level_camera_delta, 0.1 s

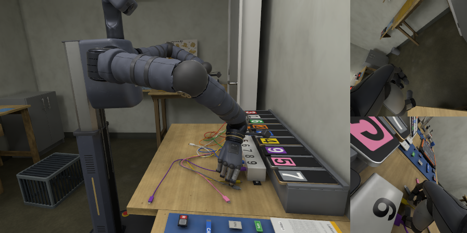R 164 433 662, -19 98 5, -25 0 -97, 9, tips 17 30 106, 18 64 107, 6 44 74, -10 40 66, -21 39 60. L 116 285 1373, -19 98 -6, 29 0 -96, 7, tips 18 -32 107, 18 -62 108, 7 -44 74, -10 -40 66, -21 -39 59. Base. Camera 432, -1 28 96, 100 5 0

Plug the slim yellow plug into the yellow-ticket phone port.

R500501500500500500494t500504500i500496500m500500500r500500500l500500500 L500500500500500500499t500500500i500500500m500500500r500500499l500500499
